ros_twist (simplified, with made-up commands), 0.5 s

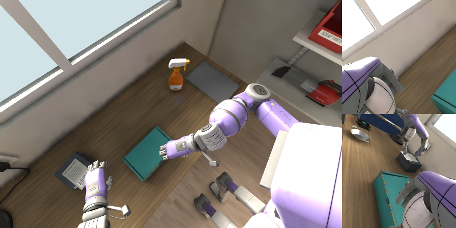R 423 111 916, 7 8 -99, 50 86 10, 44, tips 15 18 124, 21 76 125, 4 77 125, -12 77 121. L 534 352 942, 29 -13 -95, -92 23 -31, 37, tips 15 -22 124, 21 -73 125, 4 -74 125, -13 -78 122. Base. Camera 359 191 1577, 30 -27 -92, -64 -77 1

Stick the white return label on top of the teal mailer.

right_twist: {linear: {x: 0.074, y: -0.015, z: 0.010}, angular: {x: 0.03, y: 0.13, z: -0.63}}
right_gripper: {position: 0.043}
right_thumb: {thumb_x: 0.000, thumb_y: 0.000, thumb_z: 0.000}
right_index: {index_x: 0.000, index_y: 0.000, index_z: 0.000}
right_middle: {middle_x: 0.000, middle_y: 0.000, middle_z: 0.000}
right_ring: {ring_x: 0.000, ring_y: 0.000, ring_z: 0.000}
left_twist: {linear: {x: 0.002, y: 0.084, z: -0.028}, angular: {x: 0.09, y: -0.44, z: 0.41}}
left_gripper: {position: 0.028}
left_thumb: {thumb_x: 0.000, thumb_y: -0.012, thumb_z: -0.002}
left_index: {index_x: 0.000, index_y: 0.012, index_z: 0.000}
left_middle: {middle_x: 0.000, middle_y: -0.002, middle_z: 0.000}
left_ring: {ring_x: 0.000, ring_y: 0.003, ring_z: 0.000}
cmd_vel: {linear: {x: 0.000, y: 0.000}, angular: {z: 0.000}}
